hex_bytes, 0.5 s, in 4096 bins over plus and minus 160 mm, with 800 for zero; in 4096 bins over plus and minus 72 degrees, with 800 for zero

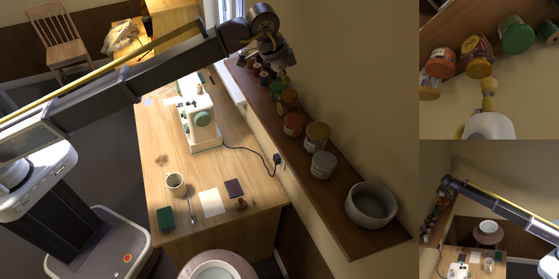R 170 452 608, 39 92 3, 2 -4 100, 40. Camera 560, -8 74 67, 99 10 0

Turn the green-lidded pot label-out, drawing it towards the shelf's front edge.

867A6C84B7DB7E9609000
